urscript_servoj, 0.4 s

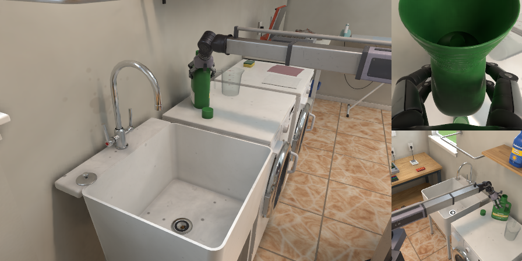R joints 49 217 231 -33 -65 146, 631 -861 1024, -10 -64 -76, -99 14 0, 72, tips 18 -41 146, 18 47 147, -18 50 147, -18 -46 147. Torso joints 882. Camera 1083 472 1462, -27 -83 -48, -95 30 1
servoj([0.8615, 0.217, 0.231, -0.5673, -1.1363, 2.5505])
rq_move(109)
set_thumb([0.018, -0.041, 0.146])
set_index([0.018, 0.047, 0.147])
set_middle([-0.018, 0.050, 0.147])
set_ring([-0.018, -0.046, 0.147])
set_torso([0.882])

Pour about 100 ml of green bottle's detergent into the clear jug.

servoj([0.8614, 0.216, 0.231, -0.5651, -1.1348, 2.5499])
rq_move(139)
set_thumb([0.018, -0.012, 0.140])
set_index([0.018, 0.000, 0.135])
set_middle([-0.018, 0.002, 0.136])
set_ring([-0.018, 0.003, 0.133])
set_torso([0.899])
